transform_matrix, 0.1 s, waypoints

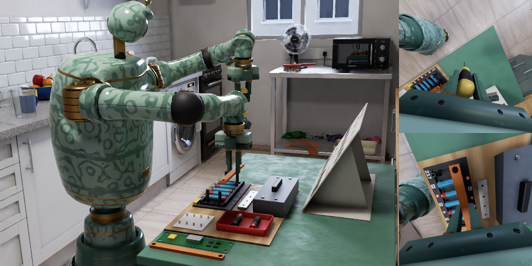R 458 12 97, 0 -3 -100, 100 -9 0, 17. L 430 310 274, -3 5 -100, 78 63 1, 29. Base. Camera 768 -1375 568, -28 93 -24, 96 28 -3
right matrix: 0.086 0.996 -0.003 0.458 0.996 -0.086 -0.027 0.012 -0.027 -0.001 -1.000 0.097; gripper: 0.017
left matrix: -0.631 0.775 -0.029 0.430 0.774 0.632 0.045 0.310 0.054 0.006 -0.999 0.274; gripper: 0.029
base: 0.000 0.000 0.000

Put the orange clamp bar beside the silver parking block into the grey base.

right matrix: 0.084 0.996 -0.009 0.444 0.996 -0.084 -0.030 0.016 -0.031 -0.006 -1.000 0.078; gripper: 0.000
left matrix: -0.631 0.775 -0.042 0.431 0.774 0.632 0.046 0.310 0.062 -0.003 -0.998 0.274; gripper: 0.019
